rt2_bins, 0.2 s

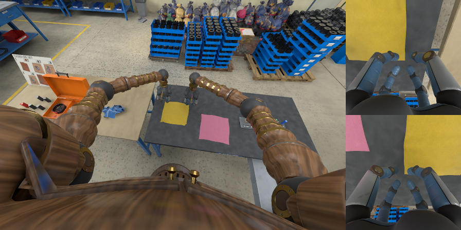R 762 -53 885, 1 -1 -100, 71 71 -1, 41, tips 0 -32 182, 28 0 182, 1 29 181, -27 1 181. L 760 185 886, 0 2 -100, -71 71 1, 41, tips 0 32 183, 28 -2 181, 0 -28 181, -29 -3 182. Base. Camera 108 11 1743, 50 7 -86, 15 -99 0

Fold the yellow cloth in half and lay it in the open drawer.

0 98 123 137 125 128 128 109 128 122 127 129 128 124 128 134 126 125 128 126 99 136 136 133 128 128 113 128 134 126 134 129 125 128 120 125 127 129 124 128 128 128
